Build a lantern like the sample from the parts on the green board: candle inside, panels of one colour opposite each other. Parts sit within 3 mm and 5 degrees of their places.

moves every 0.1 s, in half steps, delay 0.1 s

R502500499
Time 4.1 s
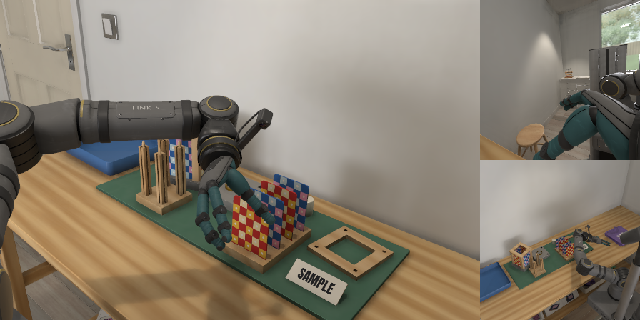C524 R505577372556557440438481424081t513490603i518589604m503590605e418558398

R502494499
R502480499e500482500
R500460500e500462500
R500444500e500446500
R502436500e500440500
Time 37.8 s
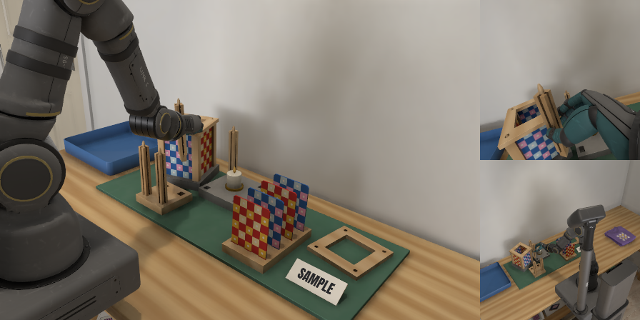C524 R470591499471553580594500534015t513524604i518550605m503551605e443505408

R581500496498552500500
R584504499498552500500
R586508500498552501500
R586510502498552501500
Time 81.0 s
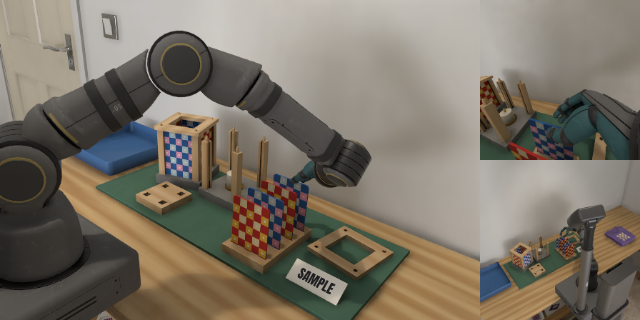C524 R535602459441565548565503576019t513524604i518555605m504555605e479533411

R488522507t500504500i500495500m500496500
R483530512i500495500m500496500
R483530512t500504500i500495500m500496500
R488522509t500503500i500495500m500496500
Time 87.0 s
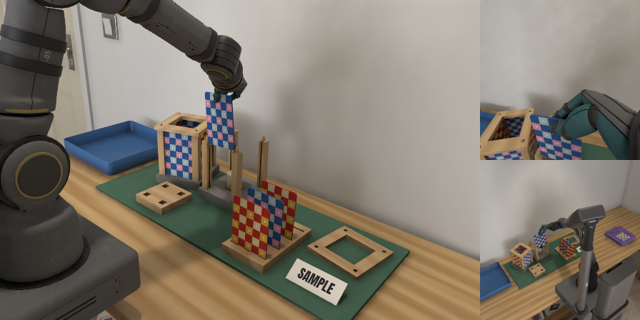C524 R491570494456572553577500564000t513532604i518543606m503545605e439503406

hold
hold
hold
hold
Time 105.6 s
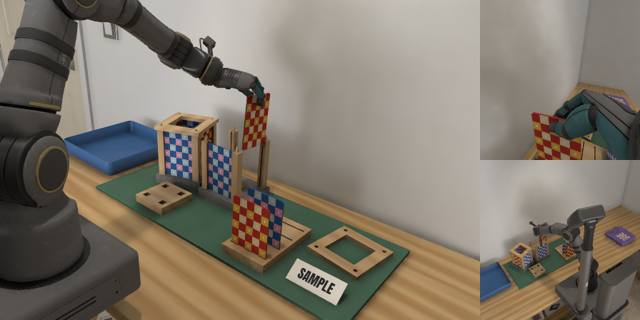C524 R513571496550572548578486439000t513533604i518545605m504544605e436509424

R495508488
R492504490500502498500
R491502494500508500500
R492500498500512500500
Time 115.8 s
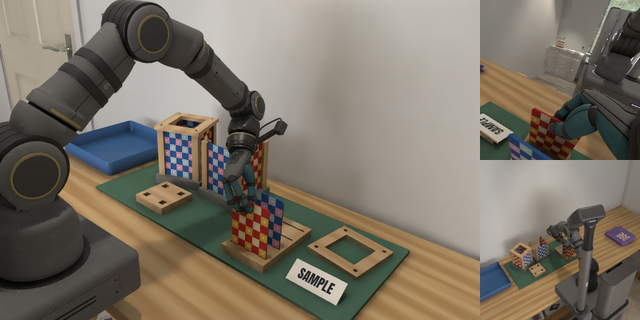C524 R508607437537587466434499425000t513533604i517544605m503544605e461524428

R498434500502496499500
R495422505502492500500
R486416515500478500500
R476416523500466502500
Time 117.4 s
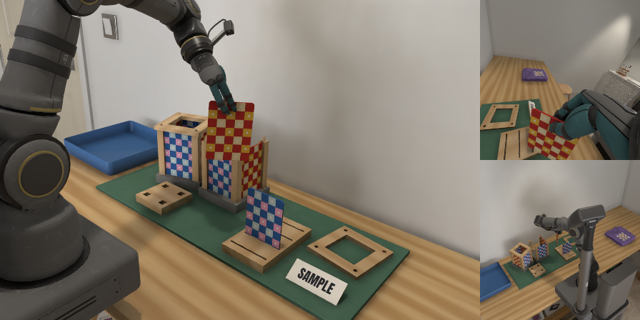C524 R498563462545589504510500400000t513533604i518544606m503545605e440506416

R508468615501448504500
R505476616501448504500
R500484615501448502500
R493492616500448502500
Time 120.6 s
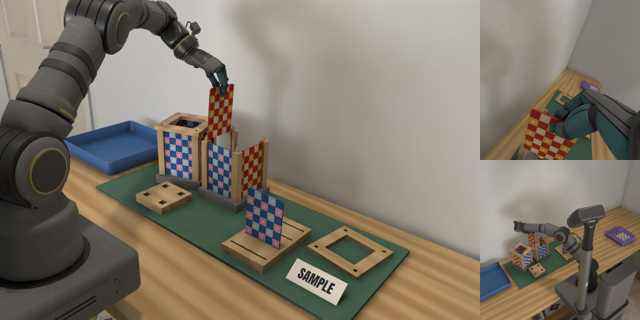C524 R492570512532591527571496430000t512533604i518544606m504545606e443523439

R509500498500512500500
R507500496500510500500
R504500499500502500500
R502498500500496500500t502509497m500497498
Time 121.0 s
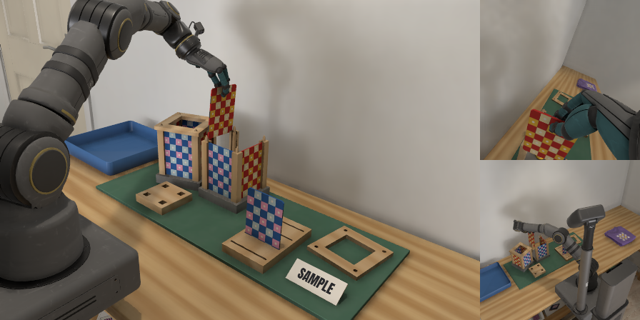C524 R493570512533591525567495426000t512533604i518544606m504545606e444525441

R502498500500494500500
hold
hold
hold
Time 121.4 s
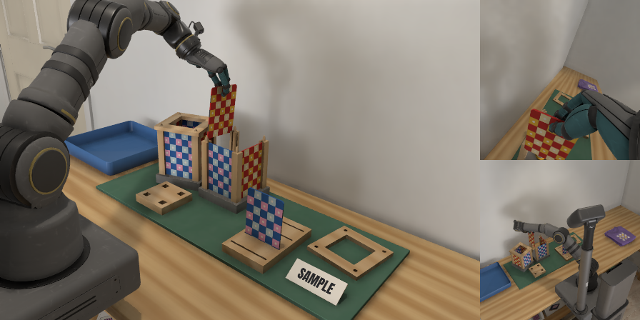C524 R493570512533591525569495427000t513533604i518544606m504545606e444525441

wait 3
R497498497498502500500
R493496494494506499500
R490494491493508496500
R490494491491508496500
R489498493495500497500
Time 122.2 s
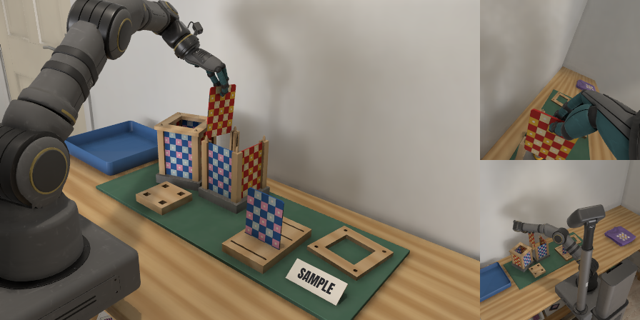C524 R492569512534591523567493426000t513533604i518544606m504545606e443526441

R490504500496494499500
R499504506
R508502510
R512500509500502500500
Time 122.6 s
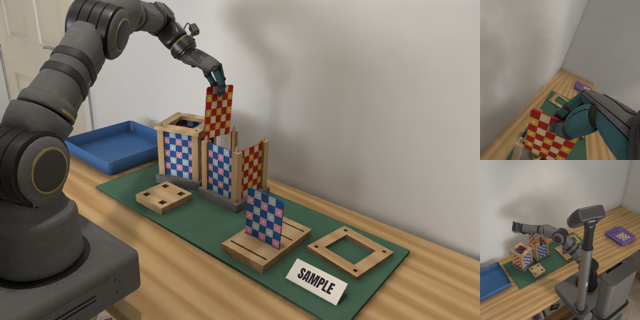C524 R490570511535591521568490427000t513533604i518544606m504545605e442526442

R512500503500506500500
R509498498500510500500
R507500496500512500500
R509500498500512500500
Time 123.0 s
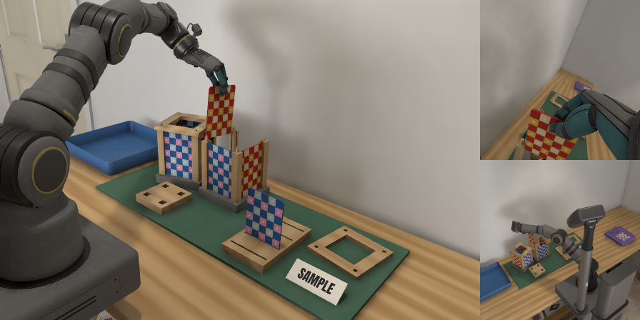C524 R492570512535591520566490426000t513533604i518544606m504545605e443528444

R509500498500510500500
R504500499500502500500
R502498500500496500500
R500498500500494500500
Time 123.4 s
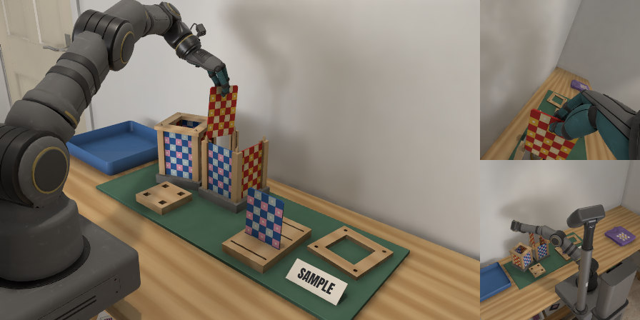C524 R493570512536591518562490422000t513533604i518544606m504545605e443531445

R500498500
hold
hold
hold
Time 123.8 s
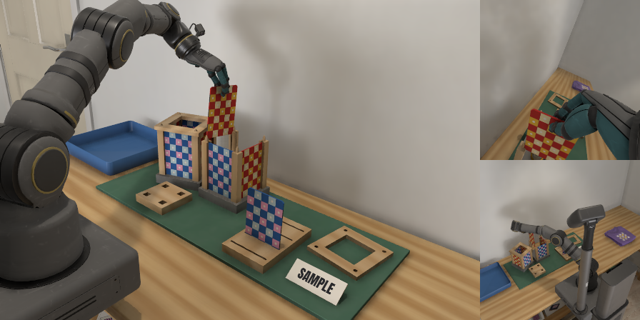C524 R493570512536591518564490424000t513533604i518544606m504545605e443530445

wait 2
R507498506502498500500
R512500511
R512506511
R507514506
R499514496
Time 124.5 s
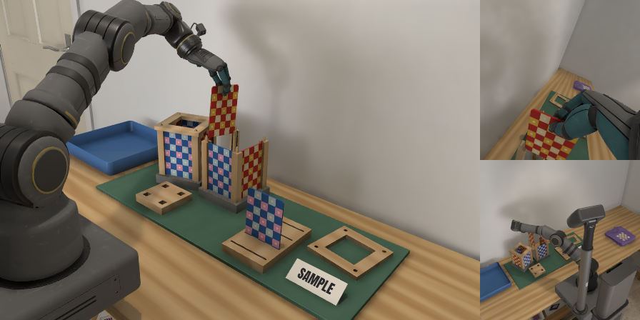C524 R494570514536591519565491424000t513533604i518544606m504545605e443532446

R495508488
R493502486500496500500
R496500489500492500500
R500498492500488500500
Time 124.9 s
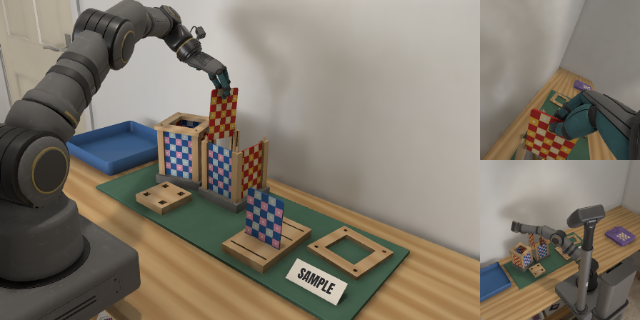C524 R493572513536591520565491425000t513533604i518544606m504545605e443530445

R502500492500486500500t503510497i499495498m500498499
R503500495500486500500
R503502495500488500500
R503506497500496500500
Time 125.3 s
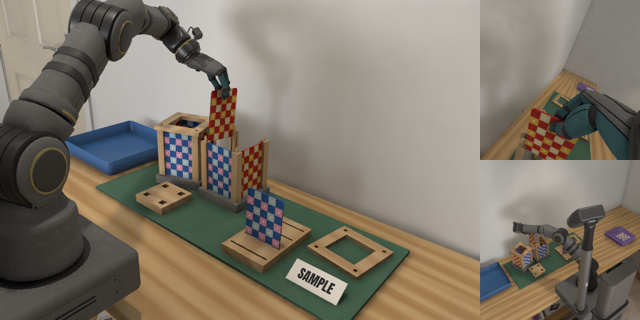C524 R493572512534591522570491429000t514533604i517544606m504545606e444526441

R500512500500506500500
R495518497505508497500
R492520492510506492500
R489522487513504489500
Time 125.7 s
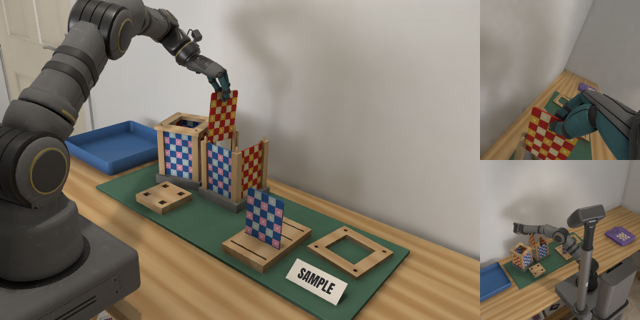C524 R493574512535591522570491429000t514534604i517545606m504545606e444526441

R490520483513502489500t501508497i500493497
R493516488
hold
hold
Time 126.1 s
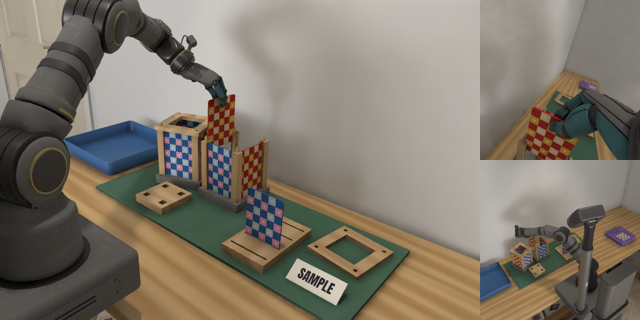C524 R491577510540587528568491428000t514533604i518544606m504545606e442522439

hold
hold
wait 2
R500516498500496500500
R500534498498494501500e495502503
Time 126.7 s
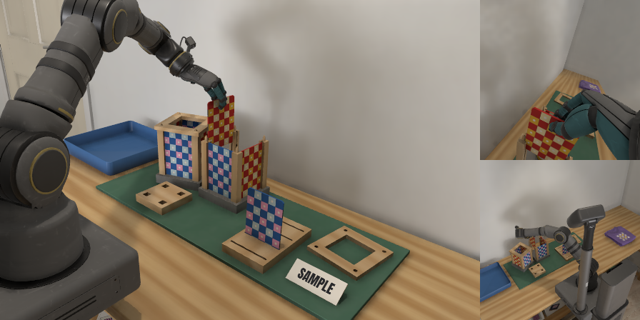C524 R491577510541587528568491428000t514533604i518544605m504545606e442522438

R501552496496494501500
R499560498
R500566498498496500500
R500568498
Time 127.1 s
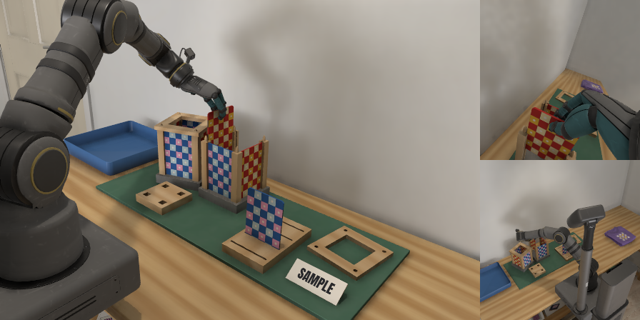C524 R491585510540588528571490430000t514533604i518544605m504545606e442523439

R500570498
R500566498
R500556498
R502544499
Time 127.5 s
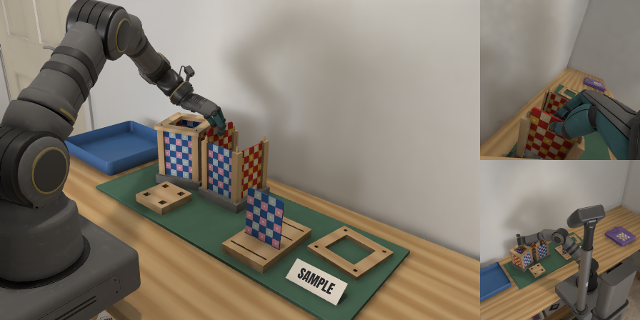C524 R491596510540587528571490431000t514533604i518544605m504545606e443526442

R502532499
R502524499
hold
hold
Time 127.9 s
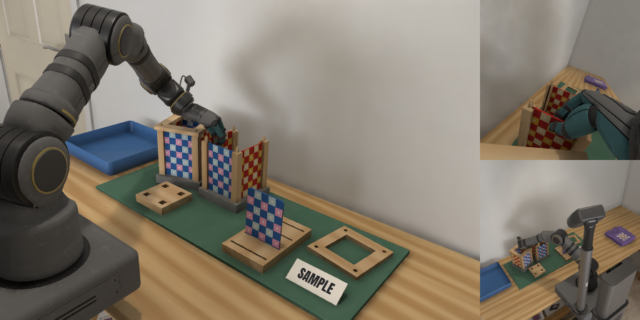C524 R491601510540587528571490431000t514533604i518544605m504545606e443529443

hold
hold
Rt500507498i499496499
Rt500502500i500499500m500499500
Rt500499500i500501500m500501500
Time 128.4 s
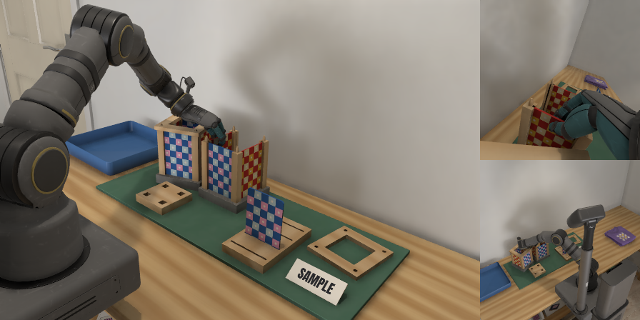C524 R491602510540587528571490431000t514533604i518544605m504545606e443529444

R500498500t500499500m500502500
Rt500498500i500502500m500502500
Rt500498500i500502500m500503500
Rt500494500i500507500m500506500
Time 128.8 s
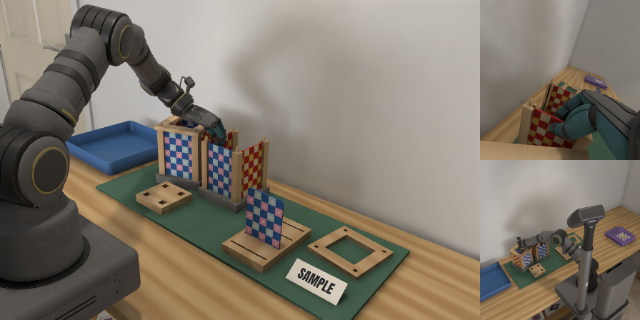C524 R491602510540587528571490431003t513531605i518547606m504547606e443529444

Rt500493500i500508500m500507500
hold
R501494496
R499478494
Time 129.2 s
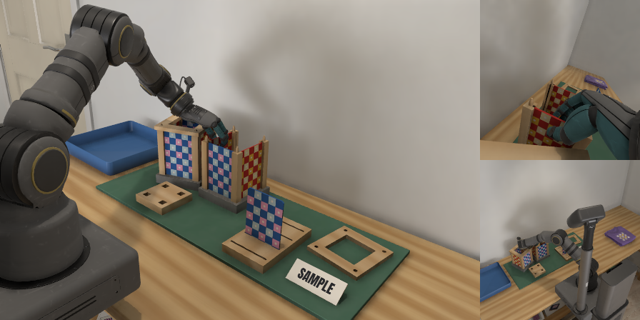C524 R491602510540587528571490431017t513525605i518554606m504554606e443529444

R498462489502498500500
R505458487509490496500
R512462484516482493500
R521472482523472489500
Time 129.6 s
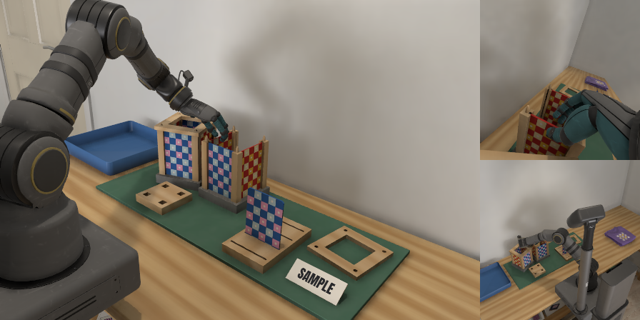C524 R491597509540586531573491432018t513524605i518555606m504554606e443526441

R525478483527468488500
R529484482529464488500
R529488482531464489500
R529492482531464489500
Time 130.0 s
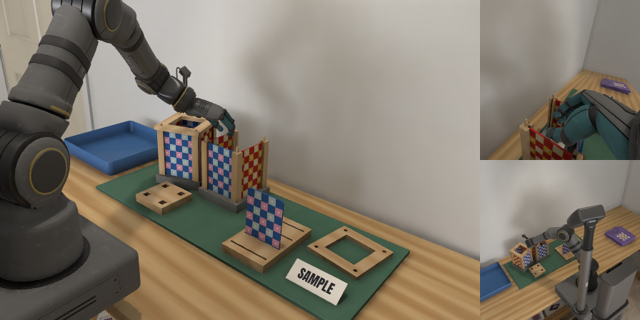C524 R495593507538578550583495445018t513524605i518555606m504555606e442517433

R525494483531464489500
R521496482529464488500
R517496481529464488500
R515498481529462488500
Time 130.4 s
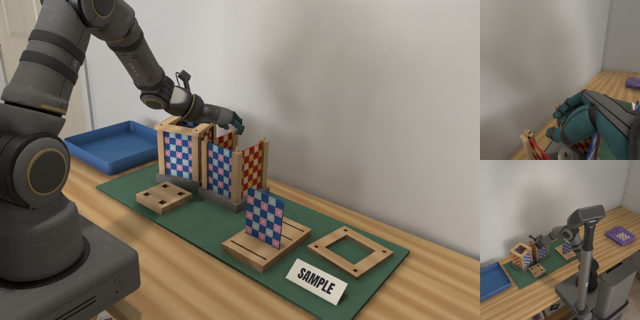C524 R498591505532565569592496461018t513524605i518555606m504555606e441512426

R513496478529462488500
R507496471526460494500
R499492461521456497500
R482492444516454502500
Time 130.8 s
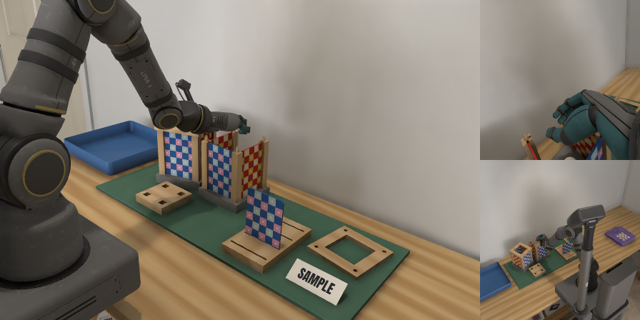C524 R500590502519552583598495480018t513524605i518555606m504555606e443510422

R470490433512454503500
R463494432509452504500
R466498434507452506500
R476502437505450505500
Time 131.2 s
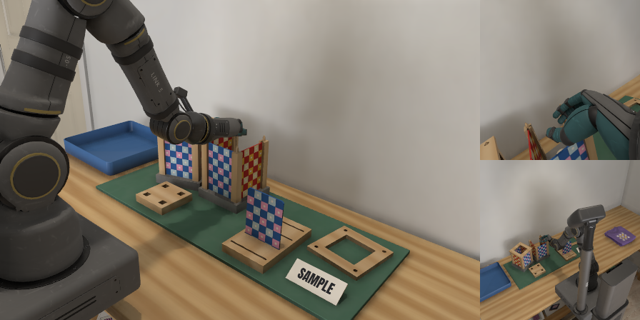C524 R495589492498546589600497504018t513524605i518555606m504555606e444506413

R489504432501450504500
R507508419496452501500
R526510407488454497500
R547514396484456496500
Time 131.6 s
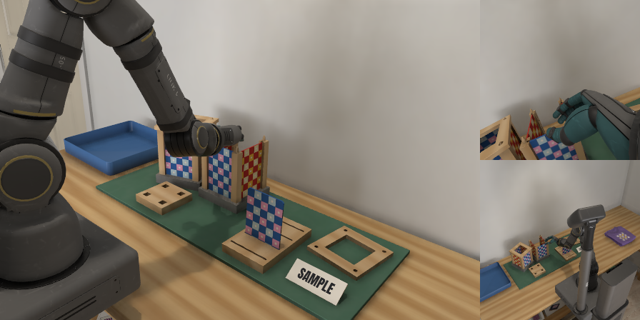C524 R493589481475546585596498530018t513524605i518555606m504555606e447505407

R565518390483456494500
R579524389481458493500
R588526389481458493500
R593526392481458493500
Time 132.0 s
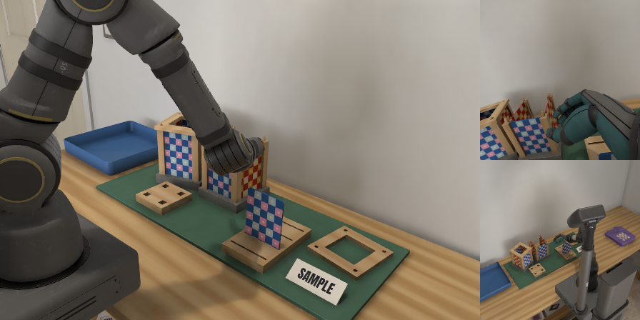C524 R502592464458554573586498551018t513524605i518555606m504555606e453507402

R593528394479458493500
R589528400481458493500
R576532413481462493500
R546536443486474497500
